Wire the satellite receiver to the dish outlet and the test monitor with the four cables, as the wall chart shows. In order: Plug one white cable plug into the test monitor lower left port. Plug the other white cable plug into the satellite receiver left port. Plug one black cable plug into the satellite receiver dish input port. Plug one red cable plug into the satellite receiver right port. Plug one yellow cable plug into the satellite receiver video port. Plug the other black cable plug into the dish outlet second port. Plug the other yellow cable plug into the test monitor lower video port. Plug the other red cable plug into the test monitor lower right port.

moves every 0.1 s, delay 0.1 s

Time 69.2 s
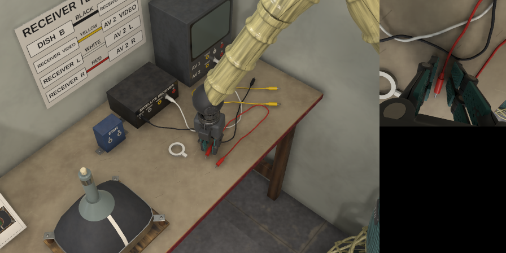C550 R508775461505599511592500460025e569616452

hold
hold
R500502499501500500475
hold
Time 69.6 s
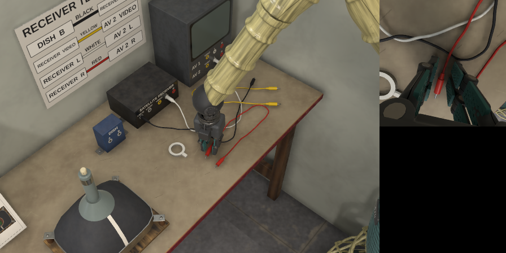C550 R508776461505599511592500460013e569616452

hold
hold
R500496500
R500486500
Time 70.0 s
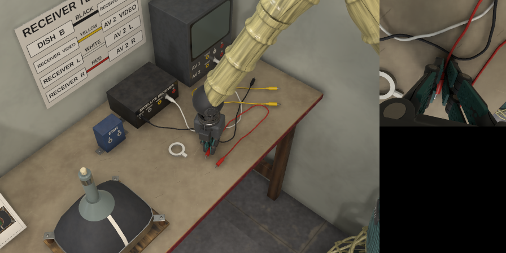C550 R508775461505599511592500461010e570615451

R500471502500502500500
R499456504500506500500
R496459510499516500500
R493475520499529500500
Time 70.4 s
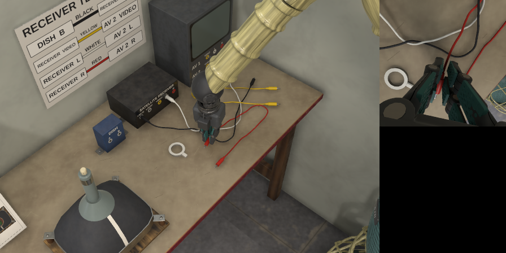C550 R507759463505599511586501450010e579608452

R490490527499539500500
R489497529499542500500
R489498529499542501500
R489498529500543501500
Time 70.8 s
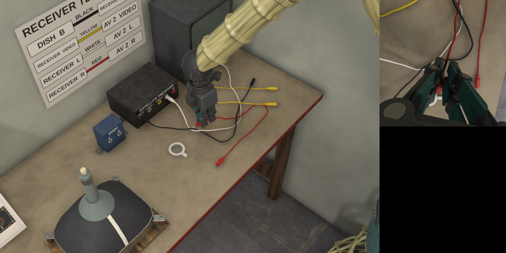C550 R503757476509600504541500409010e576610452

R490499529500543501500
R489499529500542502500
R489498530501542502500e486510492
R490499530501542501500e484511490
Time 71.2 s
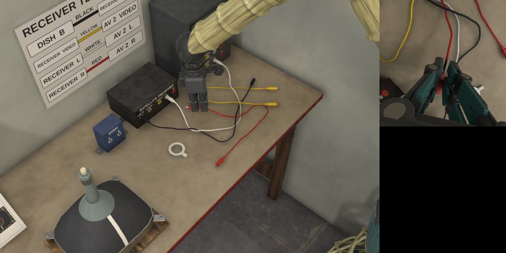C550 R498756491507600497469500405010e571614450

R489503527501538501500
R487511526501532501500
R487517522501522501500
R489520514501510501500
